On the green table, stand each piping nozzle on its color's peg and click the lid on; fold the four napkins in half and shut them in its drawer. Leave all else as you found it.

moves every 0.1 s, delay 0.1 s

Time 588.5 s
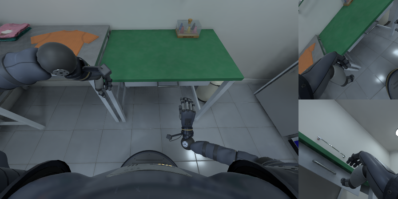C557 R548644334499519598500402519052t515513624i521580625m504580625r488581622l472582610e605615248 L454595322496598483479483404027t515474624i521432625m504432625r488432622l473430609e373553282 E500557

hold
hold
hold
hold
hold
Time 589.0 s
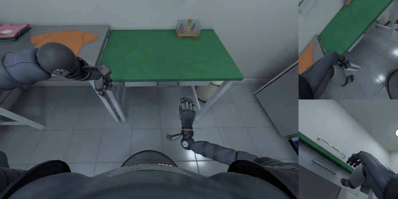C557 R548644334499519598500402519052t515513624i521580625m504580625r488581622l472582610e605615248 L454595322496598483479483404027t515474624i521432625m504432625r488432622l473430609e373553282 E500557

done
